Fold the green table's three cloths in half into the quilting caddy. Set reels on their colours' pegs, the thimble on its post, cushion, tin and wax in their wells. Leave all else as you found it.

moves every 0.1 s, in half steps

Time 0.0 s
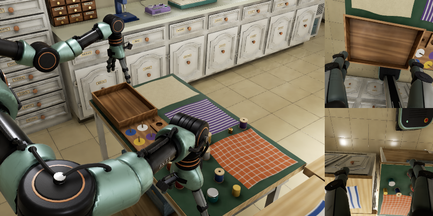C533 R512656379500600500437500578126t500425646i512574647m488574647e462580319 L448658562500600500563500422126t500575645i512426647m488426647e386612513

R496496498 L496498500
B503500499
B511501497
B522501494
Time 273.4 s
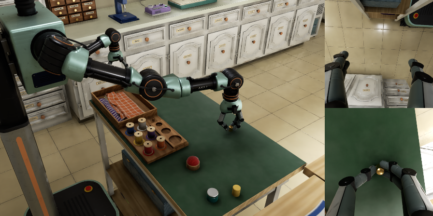C533 R568694509508600502597492522008t500487645i512510646m488513646e486628487 L429703654500600500416500446126t500575645i512426647m488426646e365664611

R496444498e502454500 L498444500e504454504
R496450498e502456502 L498450498e504456504
R496456498e502454504 L498458498e504458502
R496456498e502454504 L498458498e504458502
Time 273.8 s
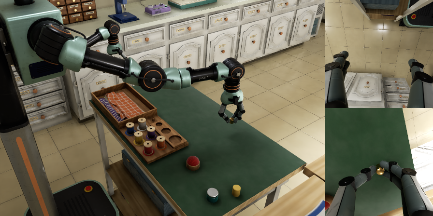C533 R568684509508600502597492522008t500487645i512510646m488513646e486619487 L429692654500600500416500446126t500575645i512426647m488426646e365654611

R496454500e502452504 L498456500e504456502
R496456498e502454504 L498458500e504458502
R496460498e502454504 L498460500e504460502
R496460498e502456504 L498460498e504460502
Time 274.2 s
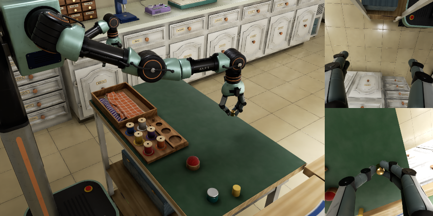C533 R568674509508600502597492522008t500487645i512510646m488513646e486610487 L429683654500600500416500446126t500575645i512426647m488426646e365645611

R496460498e502454504 L498460498e504460500
R496460498e502454504 L498462498e504458500
R496468500e503450506 L498470500e504460498
R496482500e503464506 L498484500e504474498
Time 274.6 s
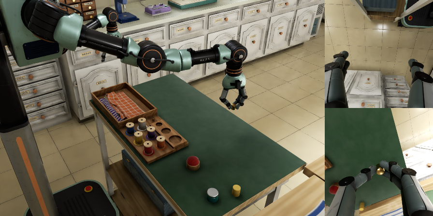C533 R568667509508600502597492522008t500487645i512510646m488513646e486601487 L429675654500600500416500446126t500575645i512426647m488426646e365636611

R496494498 L498496498
hold
hold
hold
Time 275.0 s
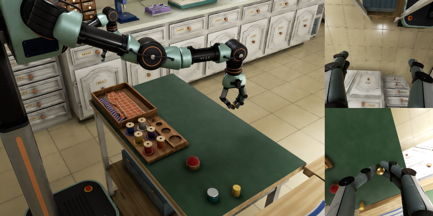C533 R568667509508600502597492522008t500487645i512510646m488513646e486600488 L429675654500600500416500446126t500575645i512426647m488426646e365636610

R494496499
R480496500500498500500
R466496504500496500500
R458498505500496500500
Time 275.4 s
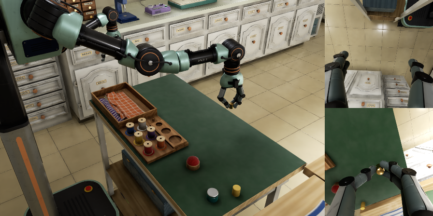C533 R565666510508600502597492523008t500487645i512510646m488513646e483606485 L429675654500600500416500446126t500575645i512426647m488426646e365636610

R455500507500496500500t500506498i500495498
R449500508500494500500t500507498i500494498m500495498
R445500508500494500500
R443502511500494500500t500507497i500493498m500494498
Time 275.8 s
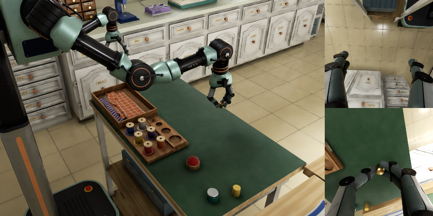C533 R554667512509600502596491527007t500487645i512510646m488513646e475618481 L429675654500600500416500446126t500575645i512426647m488426646e365636610

R439504511500492502500
R437504511500492502500
R435504512500494500500
R435504512500494500500
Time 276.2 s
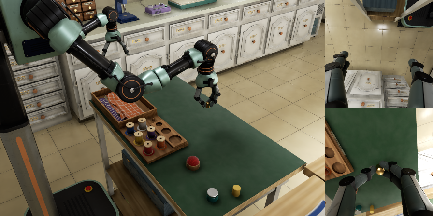C533 R541668515509600503594491532007t500487645i512510647m488513646e466627478 L429675654500600500416500446126t500575645i512426647m488426646e365635611

R433506514500492502500
R431506514500492502500
R429506514500492500500
R429508514500492500500
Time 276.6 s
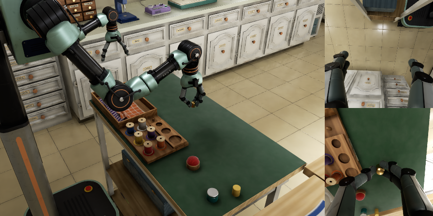C533 R526670518509600503592491538007t500487645i512510647m488513646e456634476 L429675654500600500416500446126t500575645i512426647m488426646e365635610

R429508514500492502500
R431508516500492502500
R431510516500492500500
R431512516500492500500
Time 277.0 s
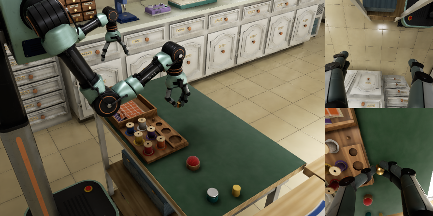C533 R511672522508600504590491543007t500487645i512510647m488513646e444640478 L429675654500600500416500446126t500575645i512426647m488426646e365635610

R433512516500492500500
R441512515500492500500
R443516513500492502500
R447516510500494502500
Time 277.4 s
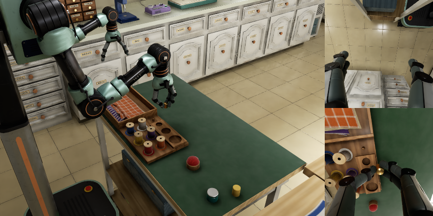C533 R498675525508600505587491548007t500487645i512510647m488513646e430644482 L429675654500600500416500446126t500575645i512426647m488426646e365635611

R451518508500494500500
R457520507500494500500
R462522504500496500500
R468522504500496500500
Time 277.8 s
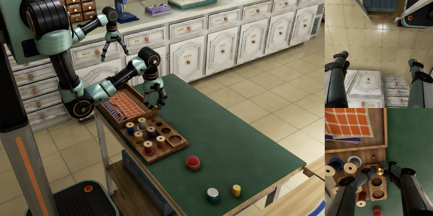C533 R488680527508600505585491552007t500487645i512510647m488513646e419645485 L429675654500600500416500446126t500575645i512426647m488426646e365635611

R472520501500496500500
R484512500
hold
hold
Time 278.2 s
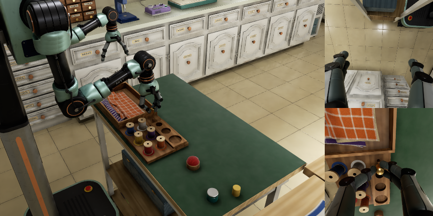C533 R485683528507600505584491553007t500487645i512510647m488513646e414645486 L429675654500600500416500446126t500575645i512426647m488426646e365635611

hold
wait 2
R502498498
hold
hold
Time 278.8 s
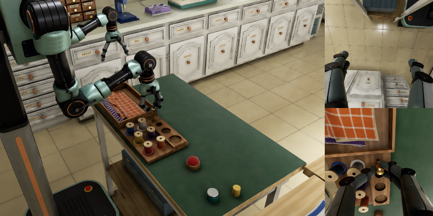C533 R485683528507600505584491553007t500487645i512510647m488513646e414645486 L429675654500600500416500446126t500575645i512426647m488426646e365635611

hold
R500500500
R500504500
R498508500
R498510498
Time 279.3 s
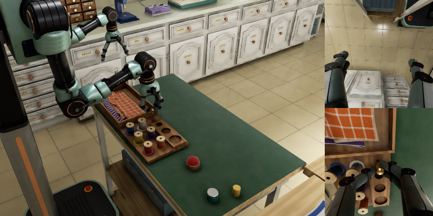C533 R485684528507600505584491553007t500487645i512510647m488513646e414645486 L429675654500600500416500446126t500575645i512426647m488426646e365635611

R498510498
R498510498
R498510498
R500510498
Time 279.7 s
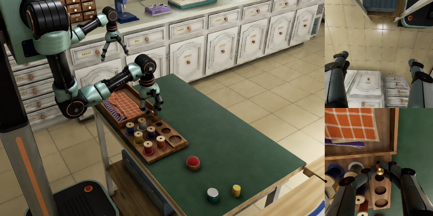C533 R485687528507600505584491553007t500487645i512510647m488513646e414645485 L429675654500600500416500446126t500575645i512426647m488426646e365635611

R500510498
R498510498
R498508498
R500508498
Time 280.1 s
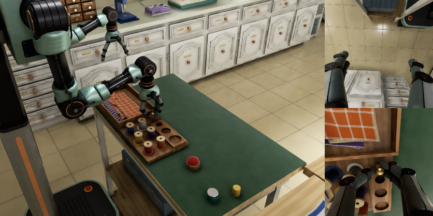C533 R485689528507600505584491553007t500487645i512510647m488513646e413645485 L429675654500600500416500446126t500575645i512426647m488426646e365635611

R500510498
R500510498
R500510498i500493496m500495498
R500508498
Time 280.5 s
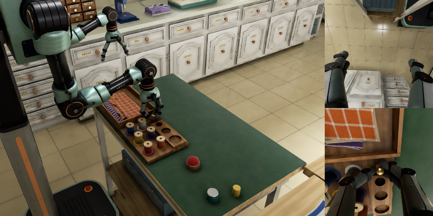C533 R485692528507600505584491553007t500487645i512509646m488513646e413645484 L429675654500600500416500446126t500575645i512426647m488426646e365635611

R498510498
R498510498
R500508498
R500506498
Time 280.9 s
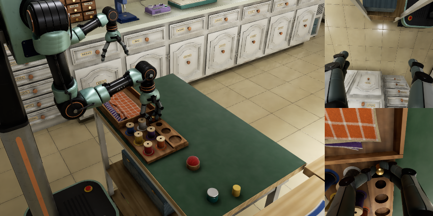C533 R485694528507600505584491553007t500487645i512509646m488513646e413645484 L429675654500600500416500446126t500575645i512426647m488426646e365635611

hold
R498500498
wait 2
Rt500506498i500495499m500497499
Rt500502500i500498500m500499500
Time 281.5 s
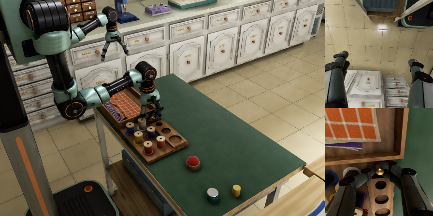C533 R485695528507600505584491553007t500487645i512509646m488513646e413645484 L429675654500600500416500446126t500575645i512426647m488426646e365635611

Rt500499500i500501500m500501500
Rt500498500i500502500m500502500
Rt500497499i500503499m500503499
Rt500496500i500504500m500504500
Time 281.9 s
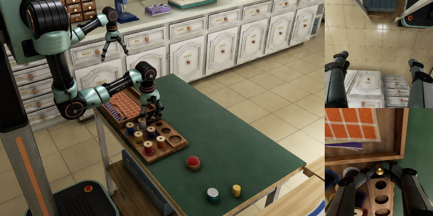C533 R485695528507600505584491553012t500484645i512512646m488515646e413645484 L429675654500600500416500446126t500575645i512426647m488426646e365635611

Rt500496500i500507500m500505500
Rm500503501
hold
hold
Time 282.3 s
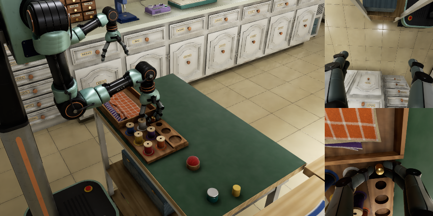C533 R485695528507600505584491553021t500480645i512518646m488519647e413645484 L429675654500600500416500446126t500575645i512426647m488426646e365635611

R500496498
R500486498
R500472498
R500462500
